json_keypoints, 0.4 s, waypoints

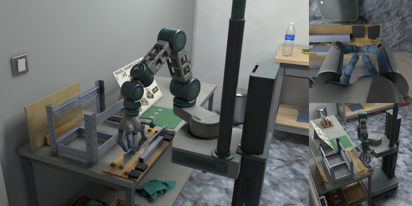R 314 238 101, 2 2 -100, 71 70 3, 21, tips 0 -21 156, 21 0 157, 0 19 156, -19 0 156. Base. Camera -263 1274 791, 38 -84 -38, -91 -42 1
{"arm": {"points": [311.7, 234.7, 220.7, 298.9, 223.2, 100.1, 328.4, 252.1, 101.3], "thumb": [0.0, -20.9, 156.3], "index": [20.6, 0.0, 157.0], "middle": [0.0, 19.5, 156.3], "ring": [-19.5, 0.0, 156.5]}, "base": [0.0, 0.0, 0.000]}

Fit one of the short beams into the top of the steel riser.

{"arm": {"points": [301.3, 219.8, 341.2, 312.3, 237.3, 222.2, 335.4, 248.1, 228.9], "thumb": [0.0, -12.6, 152.3], "index": [6.0, 0.0, 149.8], "middle": [1.0, 7.4, 150.3], "ring": [-7.4, -1.0, 150.5]}}
